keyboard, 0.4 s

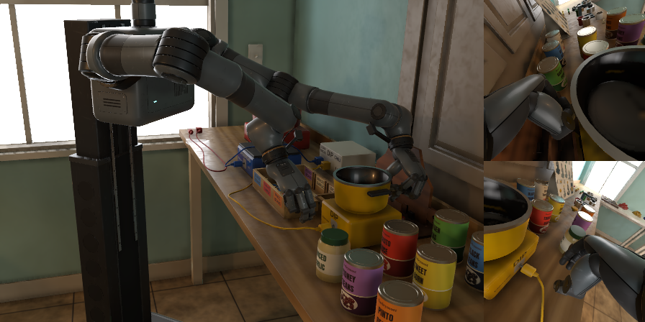R 151 483 1096, 22 97 8, 34 0 -94, 32, tips 17 23 123, 26 71 124, 6 71 125, -13 40 66. L 407 481 1171, -28 96 -8, -56 -10 82, 0, tips 35 -43 85, 22 -35 118, 6 -44 75, -13 -40 67. Base. Camera 574, 0 31 95, 100 -1 0

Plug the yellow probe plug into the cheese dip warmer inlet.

L> a1 f24 thumb 1 0 0
